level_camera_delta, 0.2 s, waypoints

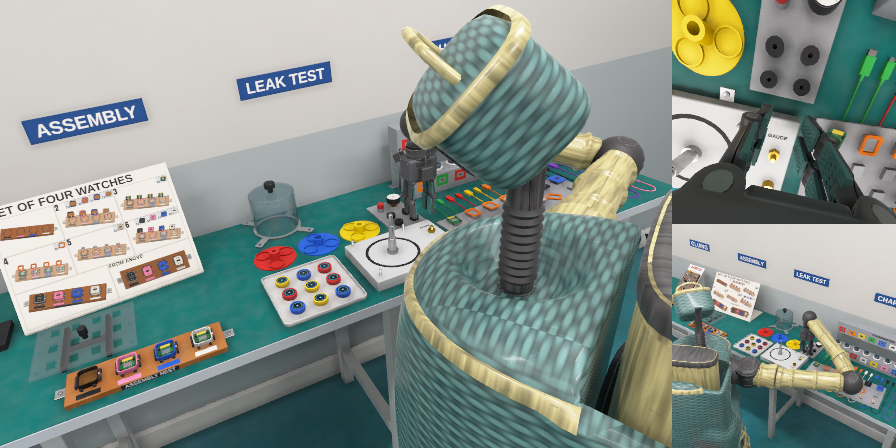R 159 602 1135, 0 100 1, 94 0 34, 39. Base. Camera 1459, -5 49 87, 99 11 0

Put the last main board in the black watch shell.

R556501524500491499500
